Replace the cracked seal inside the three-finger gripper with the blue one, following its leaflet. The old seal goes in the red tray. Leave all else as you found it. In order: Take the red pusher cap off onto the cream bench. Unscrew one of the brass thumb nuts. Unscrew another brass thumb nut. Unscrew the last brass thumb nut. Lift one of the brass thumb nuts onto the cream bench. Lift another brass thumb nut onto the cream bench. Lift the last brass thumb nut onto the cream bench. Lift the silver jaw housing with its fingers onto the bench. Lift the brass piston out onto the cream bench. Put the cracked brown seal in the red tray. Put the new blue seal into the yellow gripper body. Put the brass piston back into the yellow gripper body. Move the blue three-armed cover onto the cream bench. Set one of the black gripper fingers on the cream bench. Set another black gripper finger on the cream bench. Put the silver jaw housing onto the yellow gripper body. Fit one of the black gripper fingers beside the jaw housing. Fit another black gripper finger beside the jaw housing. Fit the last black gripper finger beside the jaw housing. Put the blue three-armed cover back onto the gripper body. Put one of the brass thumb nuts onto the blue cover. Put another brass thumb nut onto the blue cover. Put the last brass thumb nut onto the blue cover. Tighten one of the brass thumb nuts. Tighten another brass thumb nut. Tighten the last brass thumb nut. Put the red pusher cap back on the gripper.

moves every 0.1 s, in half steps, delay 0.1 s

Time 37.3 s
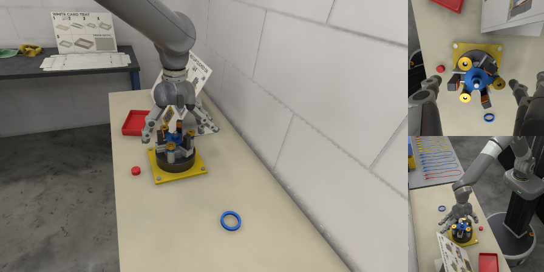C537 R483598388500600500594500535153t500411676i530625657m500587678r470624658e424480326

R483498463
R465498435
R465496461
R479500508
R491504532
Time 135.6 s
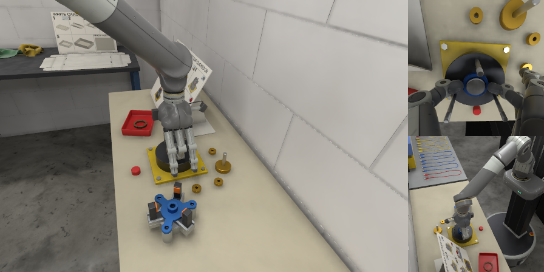C537 R484615387502600495534495406048t500463659i530600674m500534660r470600674e417489342

Rm500502502
hold
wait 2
R500502500t500496504m500502504
R500498500t500495504
R500490500t500496503
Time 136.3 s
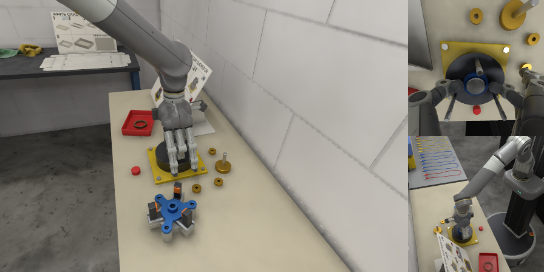C537 R484614387502600495534495406052t500462661i530600674m500538664r470600674e417489342

R500476500502500501500t500497501
R500462500503500502500t500499501i500506497m500502503r500506497
R499456497505500503500t500500501i500514492r500514492
R500462500507500504500i500516490r500518488
R500478500t500500501i500515489r500516489
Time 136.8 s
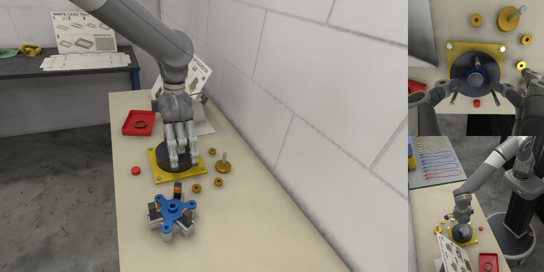C537 R483605387501600499535499406059t500458665i530609669m500540669r470609669e416484337

R500494500t500499501i500511491r500511492
R499500502500500500500i500508494r500506495
Ri500505496
R500496500r500502498
R501480498
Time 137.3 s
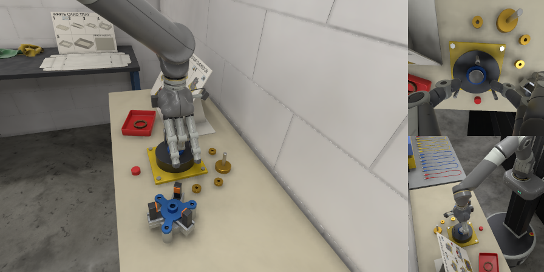C537 R483603388500600500534500406060t500457666i530624658m500540669r470623658e416484336

R503464499t500502497i500502498m500498497
R510462499t500503499i500503497m500496499r500499501
R524470496t500501498m500497495r500501500
R548486492498500499500t500504494m500496493
R567498491t500507493i500504496m500493493
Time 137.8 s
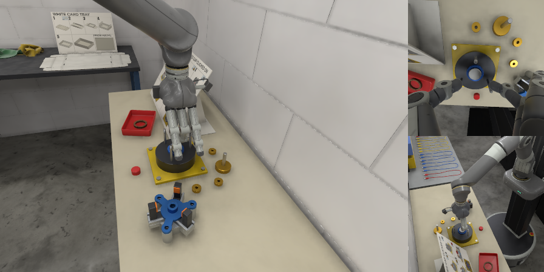C537 R488595387500600500535500406053t500460664i530620661m500536665r470625657e417483335

R577506490497500501500t500510495m500496497
R581512488t500508498m500493499
R581518488498500499500t500506500
R579522488t500504501m500495500
R576526489t500504501m500500499
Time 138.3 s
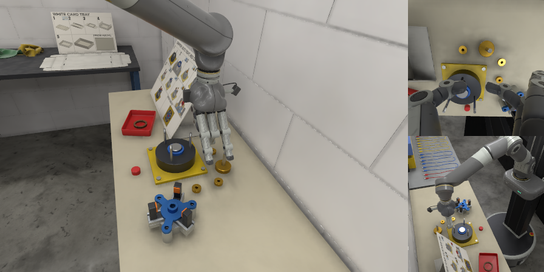C537 R509598384500600497535497406034t500471657i530620661m500528660r470624658e432495338

R570530490499500497500t500505499i500503498m500498498r500499501
R549530493t500498500i500505496m500499500r500501499
R528524497t500499499i500503497m500496500r500499501
R513512499t500500499i500496503m500495499r500495504
Rt500501500i500502498m500500501r500501499
